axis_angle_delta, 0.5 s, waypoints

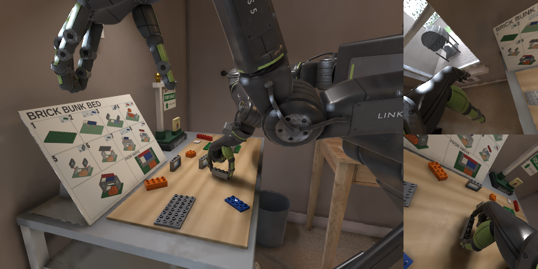R 386 -219 37, -1 2 -100, 69 -73 -2, 38, tips 15 10 124, 15 82 125, 6 44 69, -10 40 61, -21 40 55. L 582 135 337, 0 0 -100, -100 0 0, 96, tips 15 12 123, 21 -106 124, 4 -106 125, -13 -107 122, -28 -104 102. Base. Camera 510 443 348, -9 -96 -27, -100 9 0

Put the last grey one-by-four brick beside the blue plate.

right position: -0.1 -10.1 5.4; rotation: -0.03 -0.02 -1.00 21.3; gripper: 2.4; thumb: 0.2 3.1 -0.6; index: 0.3 -3.1 -0.7; middle: 0.0 0.0 -0.5; ring: 0.0 0.1 -0.5; little: 0.0 0.0 -0.3
left position: -0.1 0.0 0.0; rotation: 0.92 -0.40 -0.02 0.1
base: 0.0 0.0 0.0
